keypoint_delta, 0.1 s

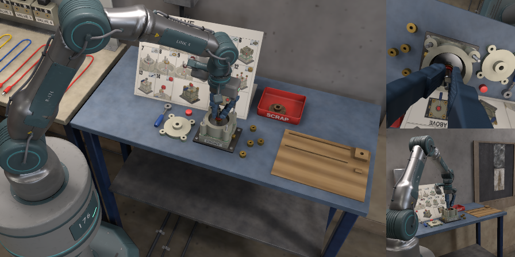R 69 947 912, -1 100 0, -93 -1 38, 10. Base. Camera 1055, -1 75 67, 100 1 0

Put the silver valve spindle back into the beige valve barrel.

R500507500489500504508500497 B500500500
